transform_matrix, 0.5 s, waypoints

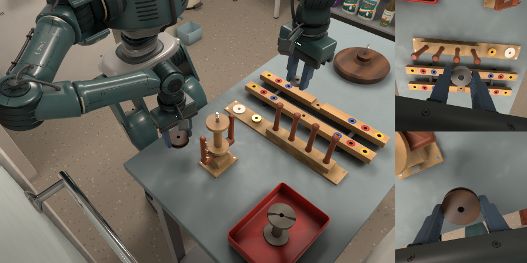R 343 -174 65, 1 0 -100, -15 -99 -1, 55. L 542 38 249, 0 0 -100, -99 16 0, 29. Base. Camera 820 -498 736, -51 42 -75, 69 73 -6
right matrix: 0.988 -0.154 0.008 0.343 -0.154 -0.988 0.005 -0.174 0.007 -0.006 -1.000 0.065; gripper: 0.055
left matrix: -0.156 -0.988 -0.003 0.542 -0.988 0.156 0.000 0.038 0.001 0.003 -1.000 0.249; gripper: 0.029
base: 0.000 0.000 0.000

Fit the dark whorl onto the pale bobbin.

right matrix: 0.910 -0.415 0.003 0.373 -0.415 -0.910 0.004 -0.159 0.001 -0.005 -1.000 0.226; gripper: 0.040
left gripper: 0.015
